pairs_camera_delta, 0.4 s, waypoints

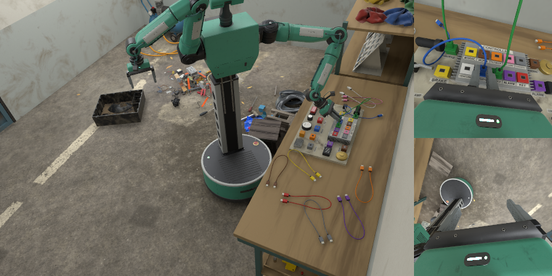R -333 -290 1775, 12 72 68, -95 28 -12, 110. L 788 -117 2022, 76 64 8, -48 64 -60, 15. Base. Camera 1471, -12 -72 -68

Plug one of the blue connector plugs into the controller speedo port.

R: position x=+2 y=-1 z=-1 | L: position x=+1 y=-1 z=+0 rotation rx=+0.7 ry=-0.4 rz=+0.9 grip=+15 | base forward=+0 left=+0 turn_left=+0.0
